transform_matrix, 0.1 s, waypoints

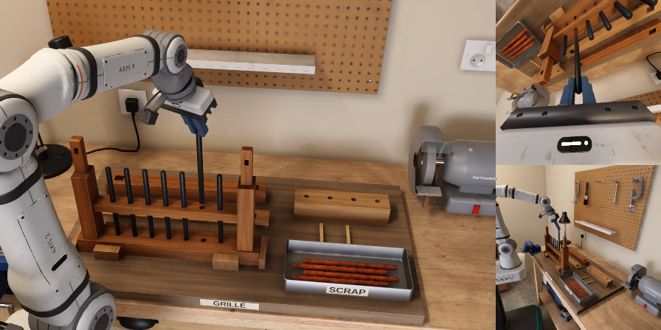R 458 -66 380, 41 -9 -91, 21 98 0, 12. Camera -455 -477 1001, 77 26 -58, 32 -95 1
matrix: -0.887 0.215 0.410 0.458 0.194 0.977 -0.091 -0.066 -0.420 -0.001 -0.908 0.380; gripper: 0.012

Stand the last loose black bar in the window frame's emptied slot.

matrix: -0.886 0.215 0.410 0.458 0.195 0.977 -0.091 -0.066 -0.420 -0.001 -0.908 0.370; gripper: 0.000
